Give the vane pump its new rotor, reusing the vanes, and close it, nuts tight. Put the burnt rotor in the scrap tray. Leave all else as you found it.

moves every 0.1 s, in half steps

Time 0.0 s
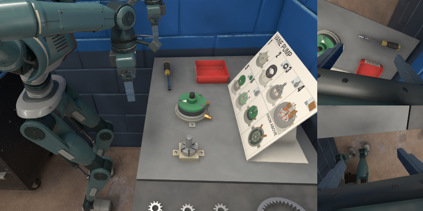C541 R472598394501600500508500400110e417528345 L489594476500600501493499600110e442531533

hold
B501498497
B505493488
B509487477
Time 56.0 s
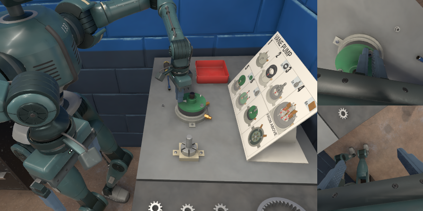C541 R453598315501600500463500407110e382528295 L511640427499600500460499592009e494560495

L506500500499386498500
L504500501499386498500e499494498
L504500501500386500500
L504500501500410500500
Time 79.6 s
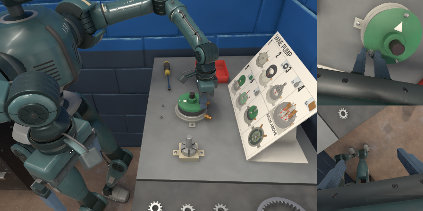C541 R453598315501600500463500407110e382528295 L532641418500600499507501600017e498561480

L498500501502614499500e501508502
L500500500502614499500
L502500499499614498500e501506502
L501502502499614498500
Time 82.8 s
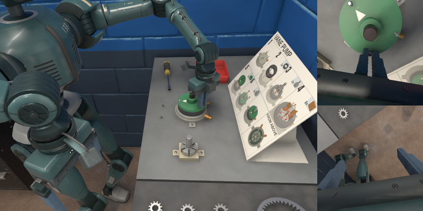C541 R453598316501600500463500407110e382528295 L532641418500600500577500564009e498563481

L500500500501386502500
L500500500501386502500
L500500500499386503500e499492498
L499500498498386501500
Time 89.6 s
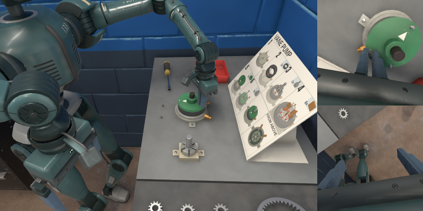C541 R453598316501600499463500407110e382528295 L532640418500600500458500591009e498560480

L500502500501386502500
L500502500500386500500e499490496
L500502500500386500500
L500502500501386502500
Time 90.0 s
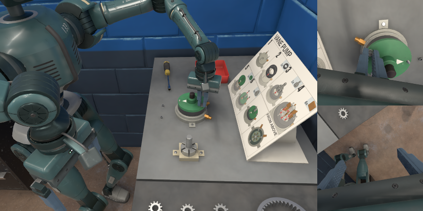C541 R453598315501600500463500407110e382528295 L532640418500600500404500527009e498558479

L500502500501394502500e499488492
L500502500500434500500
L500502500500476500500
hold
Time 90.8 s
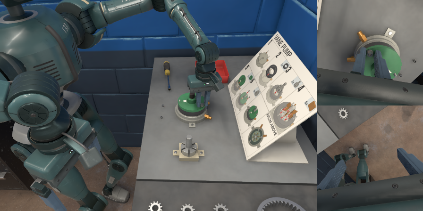C541 R453598315501600500463500407110e382528295 L532641418500600500401500486017e498556478

hold
L500498500500508500500
L500498500500548500500
L500500500499592498500
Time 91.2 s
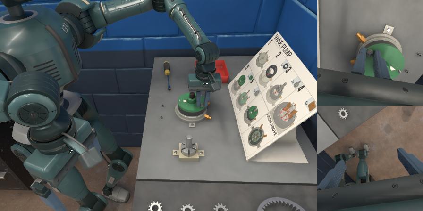C541 R453598315501600500463500407110e382528295 L532640418500600500401500512017e498557478

L500500500499610498500e500508506
L500500500500614500500
L499500498500614500500e501506502
L500500500499614498500
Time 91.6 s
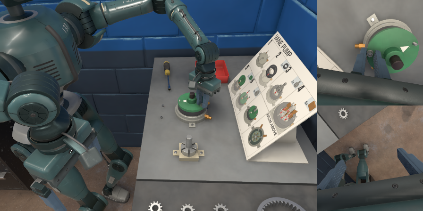C541 R453598315501600500463500407110e382528295 L532640418500600500445500583017e498559479

L500500500499614498500
L500500500500614500500e501508502
L501500502500614500500
L500500500499614498500
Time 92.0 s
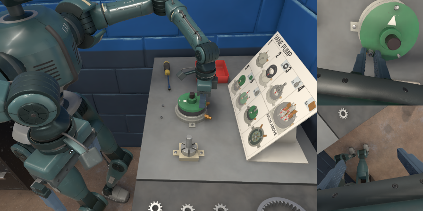C541 R453598315501600500463500407110e382528295 L532640418500600500528500596017e498561480

L500502500499614498500e501508502
L500500500501614497500
L500500500501614497500
L500500500500614500500e500502500
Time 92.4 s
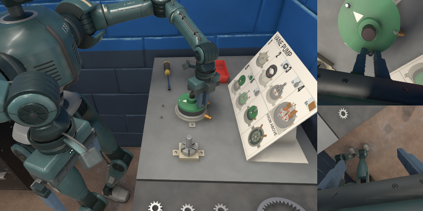C541 R453598315501600500463500407110e382528295 L532641418500600500592500540017e498563481

L500500500500614500500
L502498499499614498500
L500500500499614498500e501506502
L500500500501614497500
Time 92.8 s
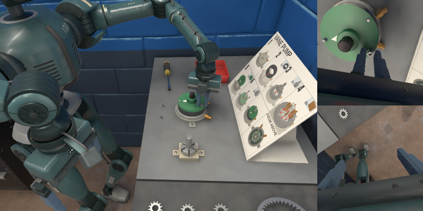C541 R453598316501600500463500407110e382528295 L532640418500600500590500456017e498564482

L500502500501616497500
L500502500500614500500e500502500
L500500500500614500500
L500498500499614498500
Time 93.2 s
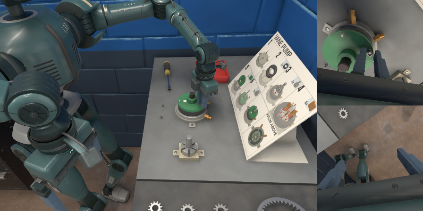C541 R453598315501600500463500407110e382527295 L532640418500600500523500403017e498565482

L500500500499614498500e499506504
L500500500499606498483
L500500500500566500500
L501500502500522500500
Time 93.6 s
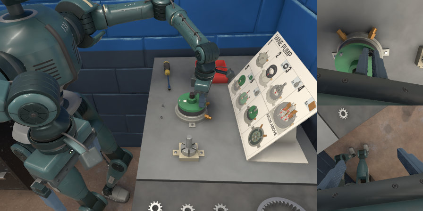C541 R453598316501600500463500407110e382527295 L532640418500600500462500407010e498567482

L500500500
L500500500500492500500
L500500500500452500500e501492496
L500500500500408500500
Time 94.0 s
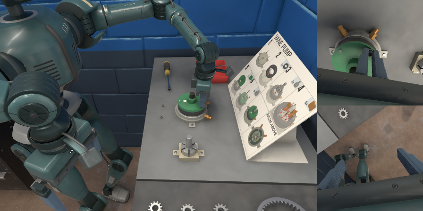C541 R453598316501600500463500407110e382528295 L532640418500600500487500401009e498566482

L500500500501388502500
L500500500501386502500e499492498
L500500500501386502500
L500500500501386502500
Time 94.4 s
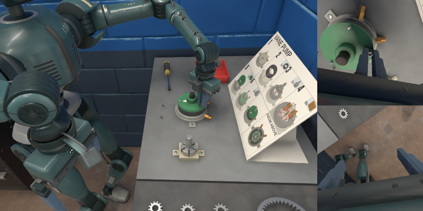C541 R453598315501600500463500407110e382528295 L532640418500600500568500426009e498565482

L500500500501386502500e499492498
L500500500500386500500
L500500500500386500500
L500500500501386502500e499494498
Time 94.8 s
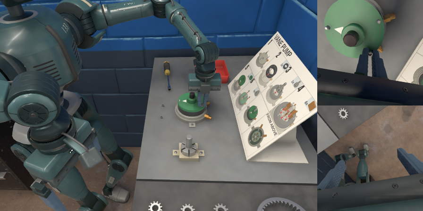C541 R453598316501600500463500407110e382528295 L532640418500600500600500504009e498564482

L500500500499386503500
L499500498501386502500e499494498
L500500500501386502500
L500500500500386500500e499490498
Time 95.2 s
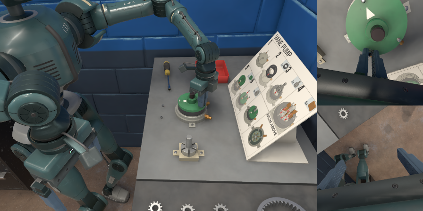C541 R453598316501600500463500407110e382527295 L532640418500600500561500579009e498563481

L500500500500386500500
L500500500499386503500e499492498
L500500500499386503500
L500500500500386500500e500488494
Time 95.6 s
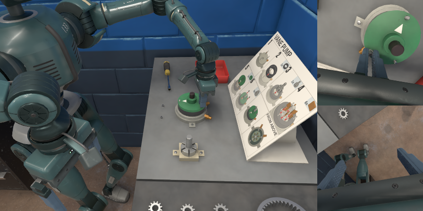C541 R453598315501600500463500407110e382527295 L532640418500600500479500598009e498561480

L500500500500386500500
L500500500501386502500
L500500500501386502500e499486492
L500500500500386500500
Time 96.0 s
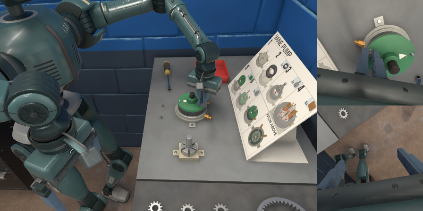C541 R453598315501600500463500407110e382528295 L532640418500600500412500547009e498558479

L499500498500386500500
L500500500501394502500e498488494
L500500500500434500500
L500500500500476500500
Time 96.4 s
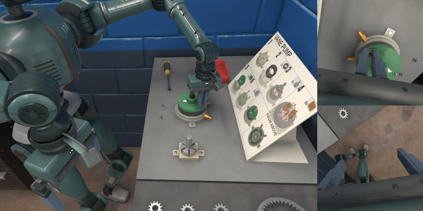C541 R453598315501600500463500407110e382528295 L532640418500600500401500487009e498556478

hold
hold
L499500498500500500510
L500500500500500500508
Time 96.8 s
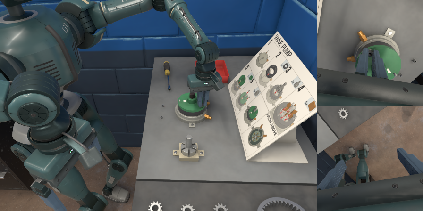C541 R453598316501600500463500407110e382528295 L532640418500600500401500486014e498556478

hold
hold
L500500500500526500500
L500500500500574500500
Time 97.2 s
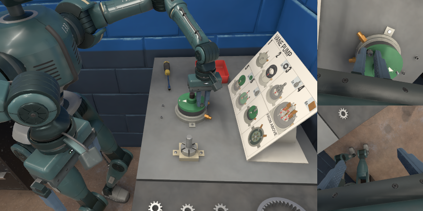C541 R453598315501600500463500407110e382528295 L532640418500600500400500502017e498557478

L500500500500604500500e501510504
L500502500499612498500
L500500500499614498500
L500500500500614500500e501506502
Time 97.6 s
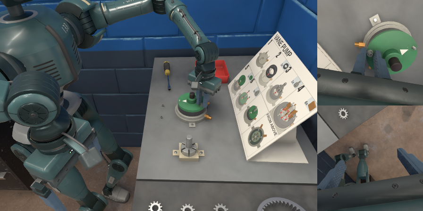C541 R453598316501600500463500407110e382528295 L532640418500600500436500577017e498559480

L500500500500614500500
L500500500499614498500
L500500500499614498500e501506502
L500500500500614500500
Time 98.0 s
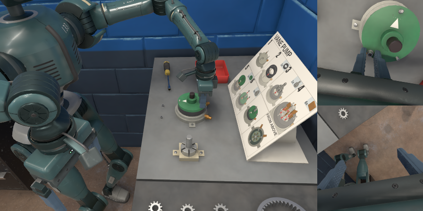C541 R453598316501600500463500407110e382528295 L532640418500600500518500598017e498561480

L500500500500614500500
L500500500499614498500e501506502
L500500500499614498500
L500500500501616497500
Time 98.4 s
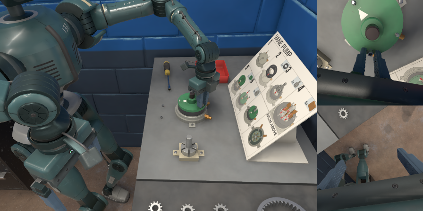C541 R453598315501600500463500407110e382528295 L532640418500600500587500550017e498563481

L500500500501614497500e501508502
L500500500500614500500
L500500500500614500500e500502500
L500502500499614498500
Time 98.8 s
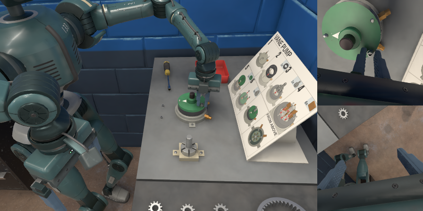C541 R453598316501600500463500407110e382528295 L532640418500600500594500466017e498564481

L499500498499614498500
L500500500500614500500e500502500
L501500502499614498500
L500500500499614498500
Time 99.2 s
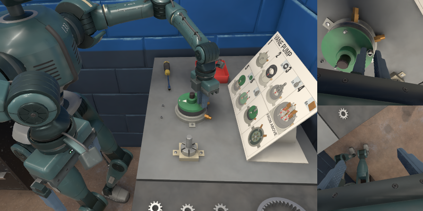C541 R453598315501600500463500407110e382528295 L532640418500600500534500406017e498565482

L500500500499614498500e500502500
L500500500499614498500
L500498500499588498483
L501500502500542500500
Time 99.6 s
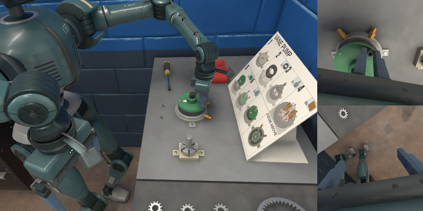C541 R453598315501600500463500407110e382528295 L532640418500600500464500407011e498566482

hold
hold
L500502500500474500500
L500502500500430500500e501496497
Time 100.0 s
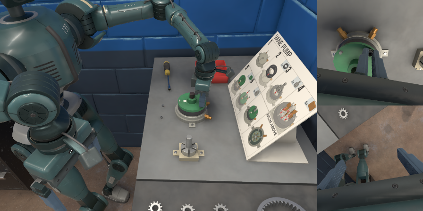C541 R453598315501600500463500407110e382528295 L532640418500600500477500403009e498567482

L500502500501400502500
L500502500501392502500e499492498
L500502500501390502500
L500502500501392502500
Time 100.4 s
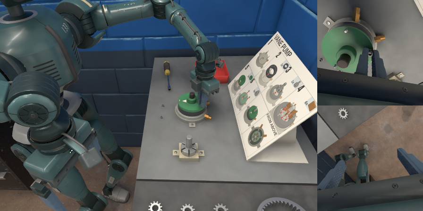C541 R453598315501600500463500407110e382528295 L532640418500600500556500417009e498565482

L500502500501392502500e499492498
L500502500501390502500
L500502500501390502500
L500502500500390500500e499492498
